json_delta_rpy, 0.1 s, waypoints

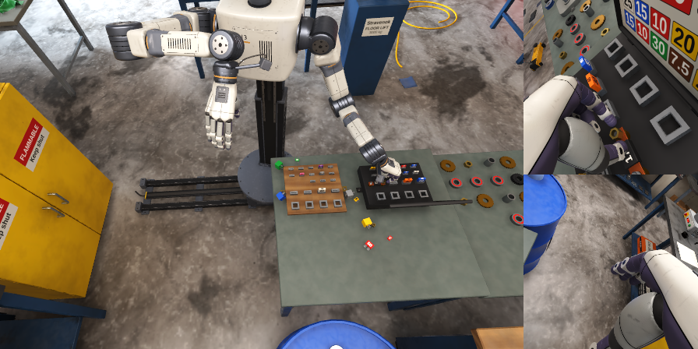R 520 19 1380, 0 0 -100, 100 0 0, 96, tips 15 -12 123, 21 106 124, 4 106 125, -13 107 122, -28 104 102. L 345 575 959, 1 -1 -100, 19 -98 1, 10, tips 15 -29 125, 15 -65 125, 7 -43 74, -10 -40 66, -21 -39 60. Base. Camera 1008 240 2019, -48 -14 -86, -22 98 -4

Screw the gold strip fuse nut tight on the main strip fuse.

{"right": {"position": {"x": 1.2, "y": -0.8, "z": -1.1}}, "left": {"position": {"x": -0.2, "y": 0.3, "z": -1.5}, "rotation": {"roll": 0.0, "pitch": 0.1, "yaw": -0.1}, "thumb": {"thumb_x": -0.3, "thumb_y": 0.5, "thumb_z": 0.2}, "index": {"index_x": -0.1, "index_y": 0.3, "index_z": -0.1}, "middle": {"middle_x": -0.1, "middle_y": -0.2, "middle_z": -0.2}, "ring": {"ring_x": 0.0, "ring_y": 0.0, "ring_z": -0.2}, "little": {"little_x": 0.2, "little_y": 0.1, "little_z": 0.1}}, "base": {"forward": 0.1, "left": -0.5, "turn_left": 0.0}}
